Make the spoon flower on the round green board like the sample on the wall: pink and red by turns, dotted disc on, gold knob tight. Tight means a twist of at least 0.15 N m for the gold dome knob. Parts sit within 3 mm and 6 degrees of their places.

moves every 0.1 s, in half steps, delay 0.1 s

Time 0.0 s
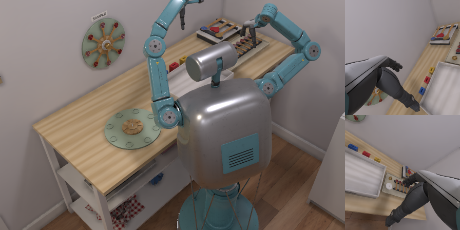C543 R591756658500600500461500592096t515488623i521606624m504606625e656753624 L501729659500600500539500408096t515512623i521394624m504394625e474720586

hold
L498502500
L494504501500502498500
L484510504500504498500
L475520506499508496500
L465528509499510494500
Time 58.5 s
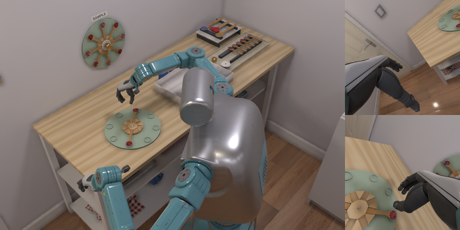C543 R436802596500600500408500540030t515524624i524570625m507569625e521760624 L422789449500600500585500447096t515512623i521394624m504394625e470768374

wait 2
R500500502
hold
R499502502
hold
R500500500
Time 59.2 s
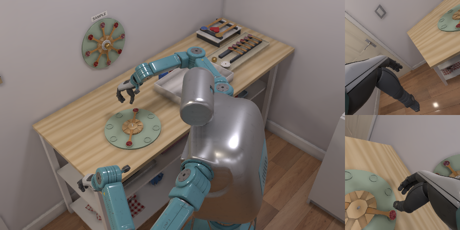C543 R436802596500600500408500540030t515524624i524570625m507569625e521760624 L422789449500600500585500447096t515512623i521394624m504394625e470768374

hold
B500497497
B501491490
B502482480
B502472470
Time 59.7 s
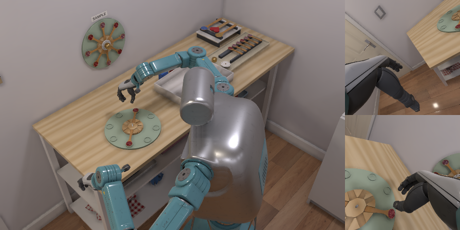C543 R438802601500600500409500542030t515524624i524570625m507569625e526760629 L422789454500600500583500445096t515512623i521394624m504394625e468768381

B502462460
B503454452
B503448445
B503443438
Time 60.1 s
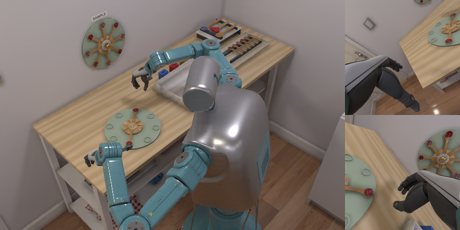C543 R459802632500600500415500553030t515524624i524570625m507569625e552760650 L423789489501600500576500434096t515512623i521394624m504394625e459768413

B503438433
B502435430
B502433428
B502433428
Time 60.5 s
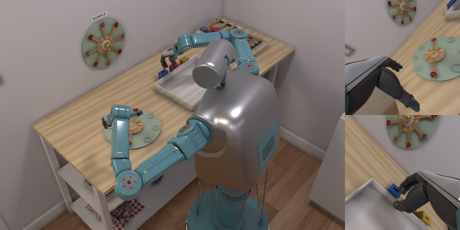C543 R499802676500600500428500570030t515524624i524570625m507569625e596760674 L435789543501600500560499420096t515512623i521394624m504394625e453768463

B503434429
B503437432
B502441437
B502447442
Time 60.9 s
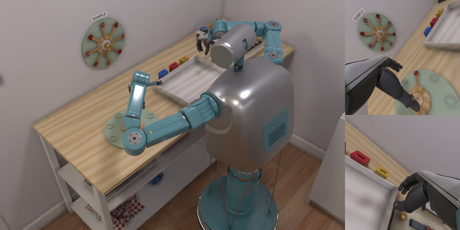C543 R550802711500600500445500583030t515524624i524570625m507569625e643760688 L458789595500600499542499409096t515512623i521394624m504394625e459768511

B502453449
B503461457
B502469467
B502478476
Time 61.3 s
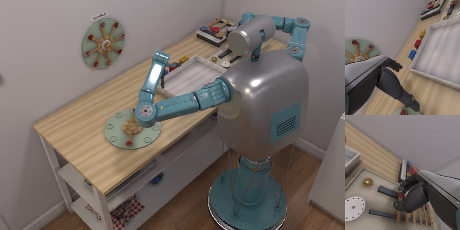C543 R586802727500600500457500590030t515524624i524570625m507569625e669760691 L479789624500600499529499404096t515512623i521394624m504394625e466768536

B501488487
hold
hold
hold
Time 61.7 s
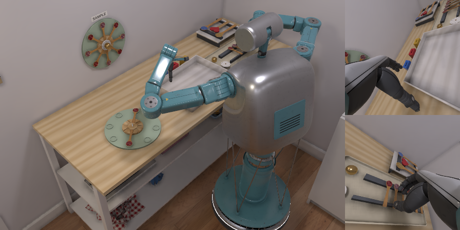C543 R598802731500600500461500592030t515524624i524570625m507569625e680760692 L487789634500600500524500403096t515512623i521394624m504394625e470768546

hold
hold
hold
R499504502
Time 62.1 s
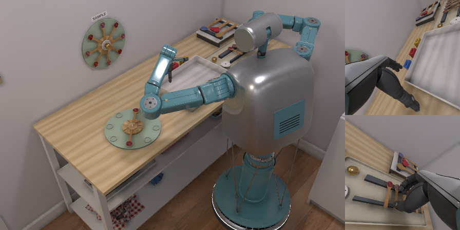C543 R598802731500600500461500592030t515524624i524570625m507569625e679760692 L486789633500600500524500403096t515512623i521394624m504394625e470768546

R497510505500504500500
R494516508500522500500
R492522510500546500500
R489530513500572500500
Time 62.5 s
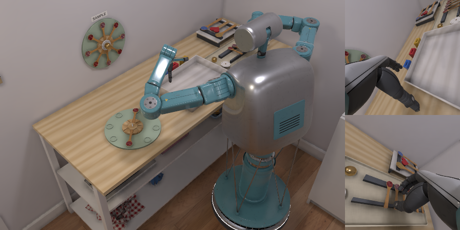C543 R597804732500600500472500596030t515524624i524570625m507569625e675761694 L486789633500600500524500403096t515512623i521394624m504394625e470768546

R489532515500594500500e409512525
R488534517502604500500e394512522
R489534515501604498500e392516515
R490530511500586498500e409506506
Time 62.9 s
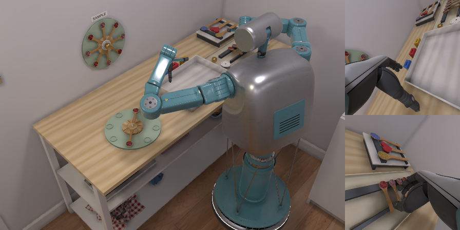C543 R595811735499600500539500592030t515524624i524570625m507569625e654764698 L486789633500600500524500403096t515512623i521394624m504394625e470768546

R494522508502562500500e435490502
R497514505502532500500e465486501
R499510502500510500500e485490500
hold
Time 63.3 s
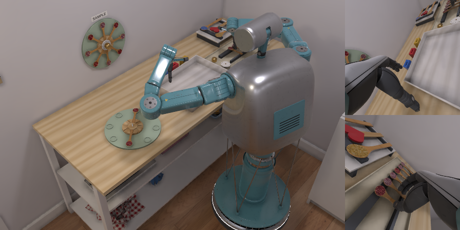C543 R593816737500600500571500571030t515524624i524570625m507569625e645762698 L486789633500600500524500403096t515512623i521394624m504394625e470768546

hold
R500502500500500500500
hold
R498500500t500503500i500499500m499497500
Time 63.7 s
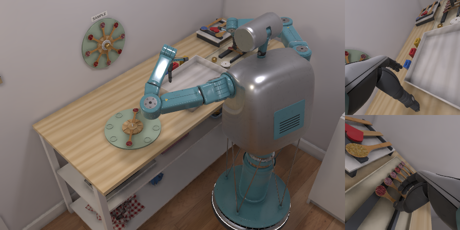C543 R593816737500600500571500571030t515524624i524570625m507569625e645762698 L486789633500600500524500403096t515512623i521394624m504394625e470767546

R488506501t500506500i500496500m499495500
R480514501m500495500
R486522501t500505500i500496501m500495500
R496526499t500504500i500496500m500495500
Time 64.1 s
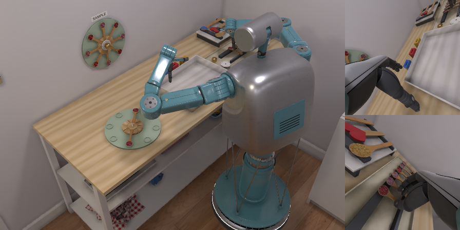C543 R591818737500600500571500571021t515529624i524566625m506565625e642764698 L486789633500600500524500403096t515512623i521394624m504394625e470767546

R500524500t500504500i499495500m500495500
R500518500t500504500i499494500m500495500
Rt500504500m500495500
Rt500504500i500495500m500494500
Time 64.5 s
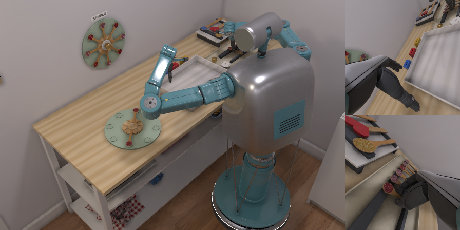C543 R590823737500600500571500571012t515533624i524561625m506559626e642766698 L486789633500600500524500403096t515512623i521394624m504394625e470767546

Rt500501500i500494500m500499500
Rt500499500i500494500
Rt500505498i500499499m500497498
Rt501511497i499498498m500494498
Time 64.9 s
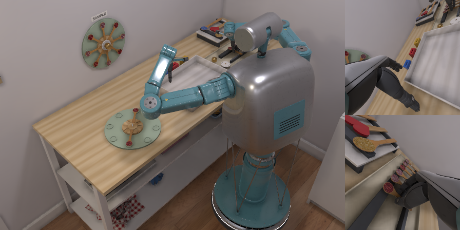C543 R591823737500600500571500571008t515533625i524556626m506557626e642766698 L486789633500600500524500403096t515512623i521394624m504394625e470767546

Rt502516495i499497498m500492497
Ri499495498m499493497
Ri499494498
R498500499t501513496
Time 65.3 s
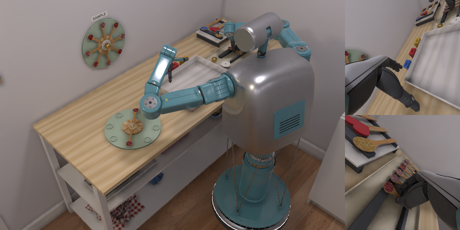C543 R591823737500600500571500571006t516536624i524557625m507556626e642766698 L486789633500600500524500403096t515512623i521394624m504394625e470767546

hold
hold
hold
R500492500
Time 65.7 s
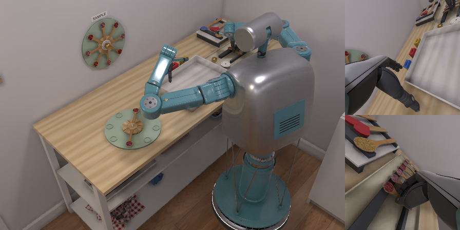C543 R590823737500600500571500571006t516536624i524557625m506556626e642766698 L486789633500600500524500403096t515512623i521394624m504394625e470767546

R500476498
R492434494e497450503
R480400484e483410498
R464406472500502500500e469412491
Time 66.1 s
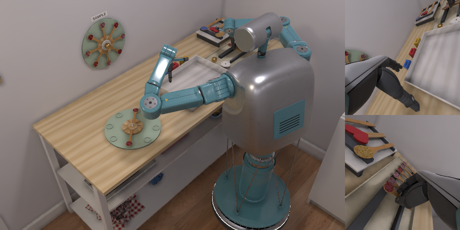C543 R588810735500600500571500571006t516536624i524557625m506556626e640756698 L486789633500600500524500403096t515512623i521394624m504394625e470768546

R456436464e457434486
R469472475e471468491
Re489490497
hold
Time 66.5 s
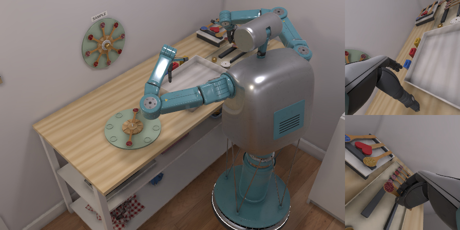C543 R582802730500600500571500570006t516536624i524557625m506556626e635747696 L486789633500600500524500403096t515512623i521394624m504394625e470768546

hold
B500501501
R500500500 B499505505
B498514514
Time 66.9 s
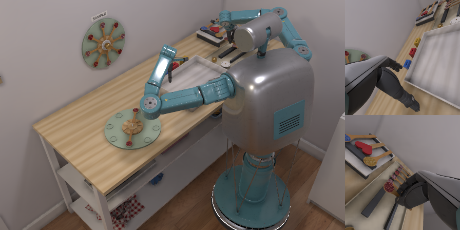C543 R582802730500600500571500570006t516536624i524557625m506556626e634747696 L486789633500600500525500403096t515512623i521394624m504394625e470768546

B497524525
B496533535
Rt500513496m500492496 B495541544
B493548552
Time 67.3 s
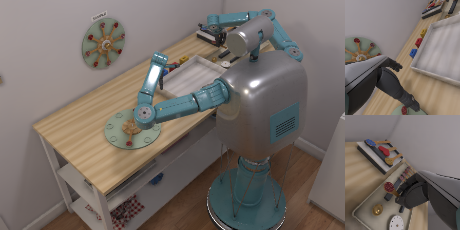C543 R554802718500600500563500577006t516536624i524557625m506556626e609747689 L469789611500600500535500406096t515512623i521394624m504394625e462768522

B491554558
B490559564
B490563568
B489565570
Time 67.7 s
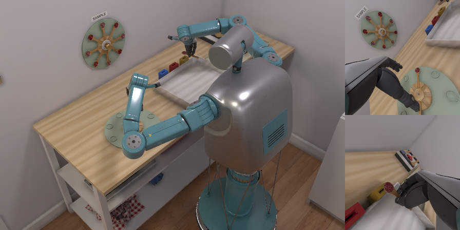C543 R506802688500600500547500588006t515536624i524557625m507556626e566747670 L443789566500600500552500415096t515512623i521394624m504394625e454768478

B489566571
B489565570
B489563568
B490560565
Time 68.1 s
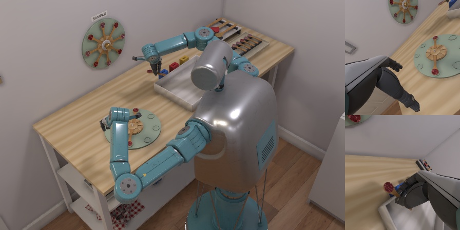C543 R461802643500600500527500596006t515536624i524557625m507556626e524747640 L426789511500600500569500428096t515512623i521394624m504394625e455768427

B491555560
B492549553
B494542545
B496534537
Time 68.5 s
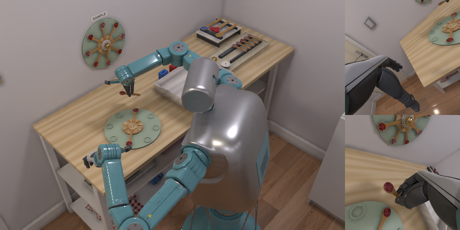C543 R434802603500600500510500599006t515536624i524557625m507556626e496747610 L421789467500600500580500441096t515512623i521394624m504394625e464768389

B497525528
B498516517
B499507507
hold
